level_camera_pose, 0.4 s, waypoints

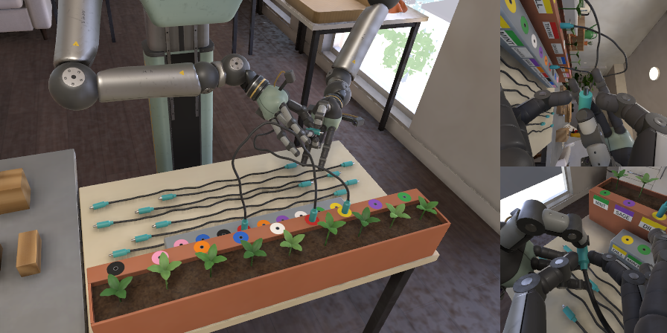R 181 542 799, 82 44 -37, -39 -3 -92, 7, tips 0 -14 144, 23 80 144, 0 11 146, -23 78 145. L 196 546 785, -39 -3 -92, -5 -100 6, 25, tips 0 22 129, 23 -100 132, 0 -20 131, -23 -100 132. Base. Camera 711, 4 64 77, 100 -7 0
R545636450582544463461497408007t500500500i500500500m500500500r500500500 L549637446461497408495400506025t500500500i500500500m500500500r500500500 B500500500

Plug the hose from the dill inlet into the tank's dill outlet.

R545636450582544463460497408000t500527485i500497501m500458471 L551637448461497408495400506025i500497497r500497497
